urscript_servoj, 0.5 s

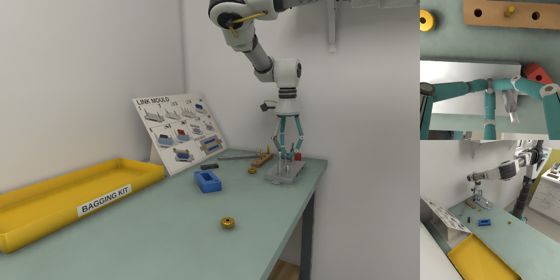R joints 96 62 109 102 -87 -66 28, -141 -618 48, 0 0 -100, -98 20 0, 6, tips 0 -10 199, 8 4 199, -7 4 199. Torso joints 443. Base. Camera 626 -147 309, -64 -73 -22, -75 66 -4
servoj([1.6746, 1.0741, 1.9006, 1.7836, -1.5213, -1.1549, 0.4803])
rq_move(247)
set_thumb([0.000, -0.010, 0.199])
set_index([0.008, 0.004, 0.199])
set_middle([-0.007, 0.004, 0.199])
set_torso([0.443])
set_base([0.000, 0.000, 0.0000])

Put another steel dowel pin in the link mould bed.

servoj([1.6799, 1.0520, 1.8443, 1.8044, -1.5299, -1.2070, 0.4837])
rq_move(235)
set_thumb([0.000, -0.013, 0.199])
set_index([0.013, 0.007, 0.199])
set_middle([-0.012, 0.007, 0.199])
